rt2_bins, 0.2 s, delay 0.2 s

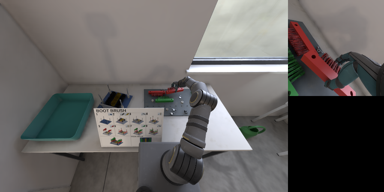R 660 -132 87, 0 0 -100, 98 22 0, 53, tips 12 7 105, 20 72 106, 5 72 105. Base. Head 0 50. Camera 17 158 749, 64 0 -77, 0 -100 0

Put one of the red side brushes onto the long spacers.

0 120 168 137 127 128 150 134 128 128 128 128 128 128 128 128 128 128 128 128 128 128
